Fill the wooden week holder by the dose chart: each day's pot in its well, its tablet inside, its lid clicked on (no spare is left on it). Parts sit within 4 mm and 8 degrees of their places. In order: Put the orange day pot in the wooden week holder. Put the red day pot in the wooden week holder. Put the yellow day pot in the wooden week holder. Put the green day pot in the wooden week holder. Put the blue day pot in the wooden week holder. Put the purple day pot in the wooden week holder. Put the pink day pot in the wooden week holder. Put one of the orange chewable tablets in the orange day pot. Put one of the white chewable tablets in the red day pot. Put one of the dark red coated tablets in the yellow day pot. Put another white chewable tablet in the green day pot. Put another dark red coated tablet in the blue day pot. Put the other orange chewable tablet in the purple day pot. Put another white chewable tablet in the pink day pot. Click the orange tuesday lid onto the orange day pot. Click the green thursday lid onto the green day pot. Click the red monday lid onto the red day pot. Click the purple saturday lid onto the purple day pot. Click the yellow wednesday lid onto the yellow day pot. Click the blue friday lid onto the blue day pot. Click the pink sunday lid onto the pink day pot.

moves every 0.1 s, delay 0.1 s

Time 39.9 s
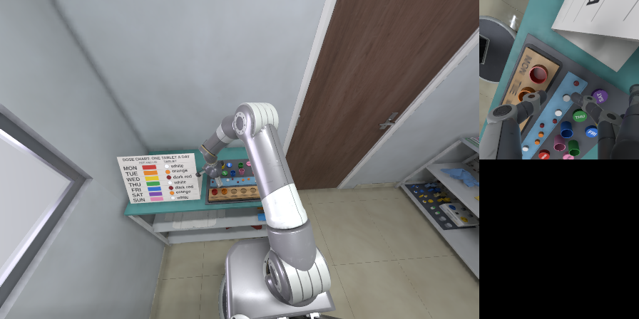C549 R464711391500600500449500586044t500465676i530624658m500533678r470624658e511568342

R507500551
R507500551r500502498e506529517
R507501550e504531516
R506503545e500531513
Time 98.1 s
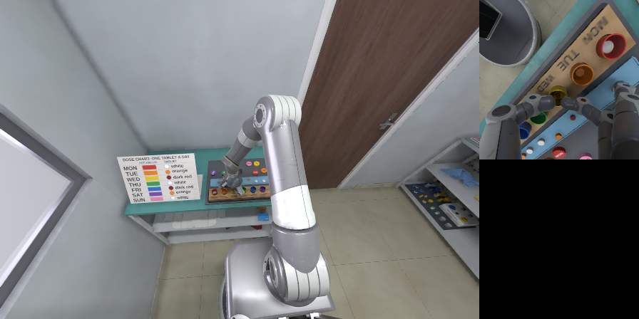C549 R492718376500600500432500573009t500481657i530607671m500514659r470603673e524562341

R501499499t500494501i500511492m500508501r500514491
R501497499t500495501i500512491m500507501r500514490
R502492501t500499500i500510492m500502500r500512491
R504488504t500502500i500505495m500499500r500505496
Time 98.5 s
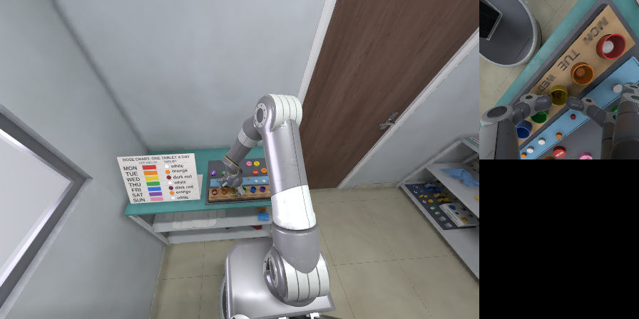C549 R492717376500600500432500573023t500475658i530618663m500522660r470617664e525562341

R507487507i500505495m500498500r500509492
R510489510i500504496m500498500r500505496
R511492511i500503497r500503497
R510496509
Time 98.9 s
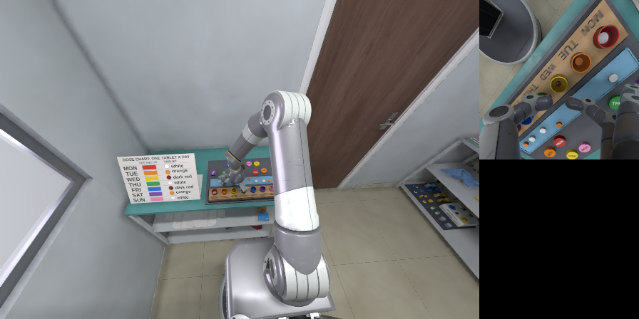C549 R496712379500600500432500573020t500478658i530619662m500520660r470624657e529559339

R506498505r500501499
Ri500503497r500504496
R500500501r500504496
hold
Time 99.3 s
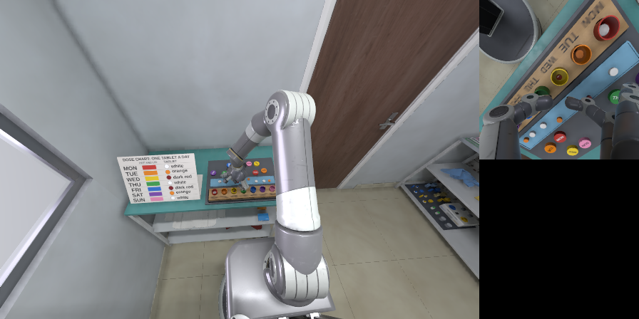C549 R498711381500600500432500573019t500478658i530616664m500520660r470622659e531559339

hold
Ri500506495r500504496
R500499499t500496500m500504500
R501498495500501500500t500487501m500513500
R503498490500502500500t500484505i500505496m500521510
